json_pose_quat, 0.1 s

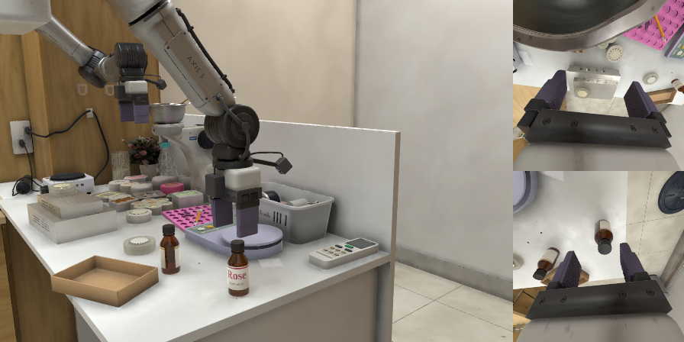R 234 -641 126, 0 0 -100, 0 -100 0, 64. L 308 -40 279, 0 0 -100, 0 -100 0, 94. Camera -186 -1260 364, 60 78 -19, 79 -61 -2
{"right": {"position": [0.234, -0.641, 0.126], "rotation": [0.001, 1.000, 0.001, 0.001], "gripper": 0.064}, "left": {"position": [0.308, -0.040, 0.279], "rotation": [0.000, 1.000, 0.000, 0.000], "gripper": 0.094}}

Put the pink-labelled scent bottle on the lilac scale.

{"right": {"position": [0.234, -0.645, 0.117], "rotation": [0.002, 1.000, 0.000, 0.001]}}
